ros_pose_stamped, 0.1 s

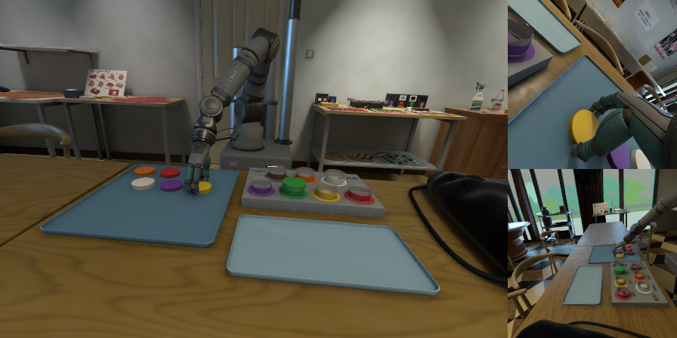R 494 -82 17, 0 0 -100, 98 -19 0, 55, tips 13 5 105, 20 73 105, 5 73 106. Base. Camera 1076 102 299, -93 -6 -36, -9 100 4
pose: {position: {x: 0.4941, y: -0.0818, z: 0.0165}, orientation: {x: 0.771, y: 0.637, z: 0.002, w: 0.001}}
gripper: {position: 0.0555}
thumb: {thumb_x: 0.0125, thumb_y: 0.0046, thumb_z: 0.1046}
index: {index_x: 0.0202, index_y: 0.0725, index_z: 0.1055}
middle: {middle_x: 0.0055, middle_y: 0.0728, middle_z: 0.1056}
base: {forward: 0.0000, left: 0.0000, turn_left: 0.000}

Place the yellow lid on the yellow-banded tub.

pose: {position: {x: 0.4941, y: -0.0816, z: 0.0165}, orientation: {x: 0.771, y: 0.637, z: 0.002, w: 0.001}}
gripper: {position: 0.0404}
thumb: {thumb_x: 0.0125, thumb_y: 0.0079, thumb_z: 0.1046}
index: {index_x: 0.0202, index_y: 0.0710, index_z: 0.1054}
middle: {middle_x: 0.0055, middle_y: 0.0712, middle_z: 0.1051}
base: {forward: 0.0000, left: 0.0001, turn_left: 0.000}
